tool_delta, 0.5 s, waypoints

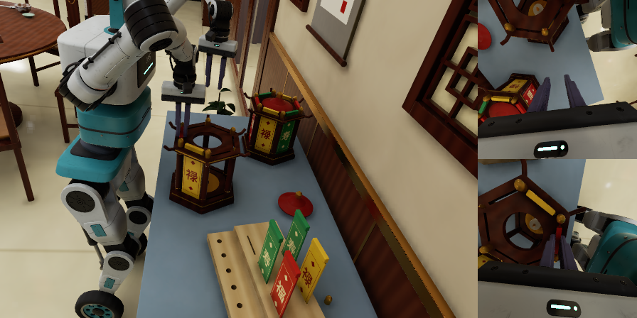R -101 591 955, 1 100 0, -100 1 -7, 11. L -18 507 1180, 0 100 0, -98 0 18, 35. Base. Camera 834, 8 57 82, 99 -15 0

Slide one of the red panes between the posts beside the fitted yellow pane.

R500500505500500500515 L500500500 B500500500
